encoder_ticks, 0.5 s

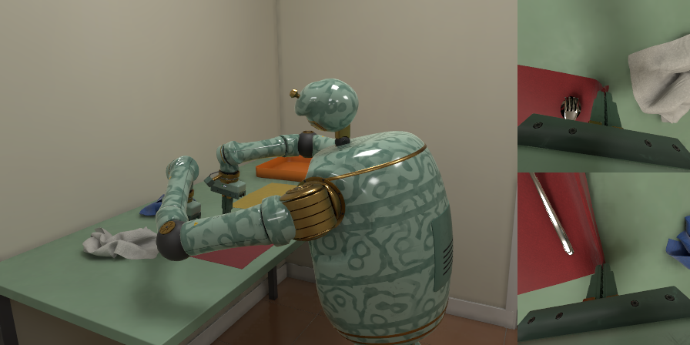R joints 108 28 -92 90 117 -104 5, 594 -129 43, 16 -1 -99, 99 0 16, 2. L joints 86 21 -60 89 114 -137 19, 593 110 43, 16 0 -99, 99 0 16, 2. Torso joints 205. Base. Camera -292 1060 548, 52 -82 -24, -85 -52 -5
3276,2372,1004,3073,3384,863,2101,2,3028,2286,1366,3060,3349,493,2260,2,205,0,0,2048

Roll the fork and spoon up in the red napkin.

3296,2433,992,3263,3255,896,2226,0,3000,2337,1365,3244,3276,496,2348,0,204,0,0,2048
